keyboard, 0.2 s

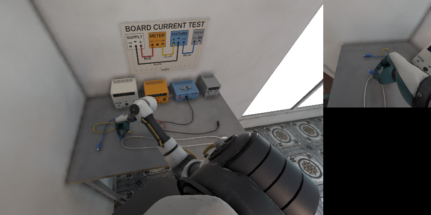R -201 613 350, -19 88 -44, -92 0 38, 0, tips 15 39 124, 16 56 125, 7 45 63, -10 42 56, -22 41 51. Base. Head -40 49. Camera 685, 0 75 66, 100 0 0

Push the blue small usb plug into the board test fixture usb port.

> d29 r5 w7 e8 ring 0 2 -1
